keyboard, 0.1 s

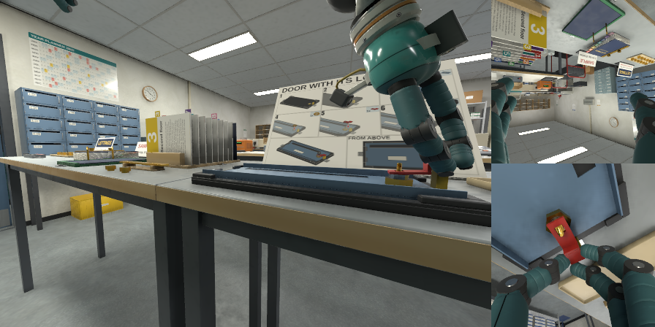R 215 12 189, 36 92 -14, 79 -22 57, 4, tips 0 -12 145, 12 15 146, -12 3 146. L -403 -275 338, -9 50 86, -100 -8 -6, 126, tips 0 75 145, 12 -74 147, -12 -74 147. Base. Camera 60, 0 9 100, 100 0 0

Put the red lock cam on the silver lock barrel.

R> thumb 0 -3 1 index 0 4 1 middle 0 2 0
